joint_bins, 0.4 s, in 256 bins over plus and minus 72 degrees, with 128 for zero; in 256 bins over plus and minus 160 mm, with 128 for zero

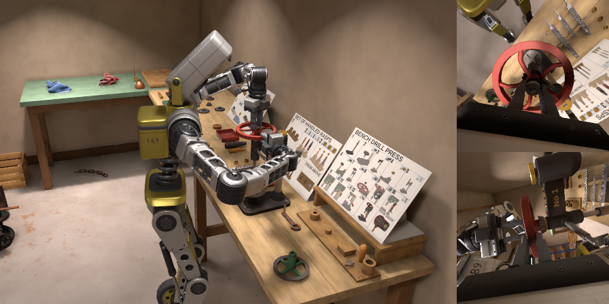R joints 72 68 -79 111 -7 59 -3, 357 -106 363, -20 98 0, 1 0 -100, 15. L joints 110 9 -78 96 -68 102 -138, 342 -30 385, 1 0 -100, 76 65 1, 26. Torso joints 464. Base. Camera 14 -1520 1005, 13 89 -44, 99 -14 1

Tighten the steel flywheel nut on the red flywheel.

128 128 128 128 128 128 128 0 130 128 126 128 129 126 148 91 128 128 128 128
